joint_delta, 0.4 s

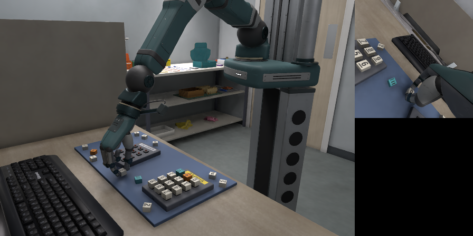R joints -34 61 80 10 0, 593 372 31, -11 -8 -99, 82 55 -14, 4, tips 15 33 125, 15 61 126, 7 44 73. Torso joints 638. Camera 586 1008 365, -21 -93 -30, -98 22 0

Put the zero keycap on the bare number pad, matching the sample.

R503452537518502496t501508498i501493498m500500496
